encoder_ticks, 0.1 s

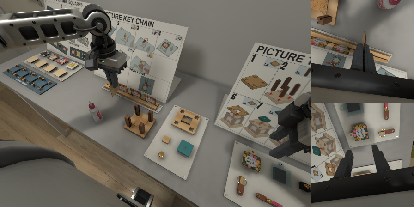R joints 72 50 -69 123 -96 102 -14, 360 -175 141, 0 1 -100, -100 8 0, 40. L joints 85 71 -88 110 -91 89 42, 392 332 118, -3 0 -100, -5 100 0, 2. Torso joints 379. Base. Head 25 50. Camera 110 33 462, 58 27 -77, 42 -91 0
2872,2611,1261,3450,961,3208,1884,40,3019,2861,1042,3305,1011,3065,2522,2,379,0,0,2048,2332,2618

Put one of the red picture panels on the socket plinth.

2872,2612,1261,3451,961,3208,1884,40,3016,2841,1050,3351,1010,3079,2383,0,379,0,0,2048,2331,2618
